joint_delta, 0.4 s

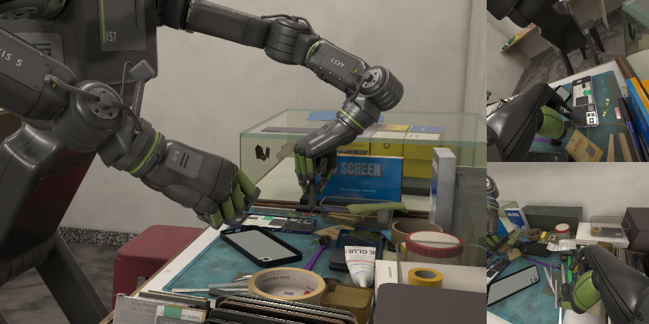R joints 106 86 -145 124 31 -6 92, 370 -243 135, 0 65 -76, 100 0 0, 16, tips 17 25 107, 17 69 108, 6 44 74, -10 40 66, -21 39 59. L joints 74 16 -95 60 -64 94 65, 432 86 85, -7 6 -100, 93 37 -5, 1, tips 17 -34 124, 16 -56 126, 6 -45 62, -10 -44 55, -20 -38 54. Torso joints 449. Base. Camera 609 -901 349, -29 93 -21, 95 30 -1

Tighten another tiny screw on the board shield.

R500500500501500499500501t500499500i500501500m500500499l500500500 L513440464468449578342499t501482494i504519492r500500500l501500500 B500500500
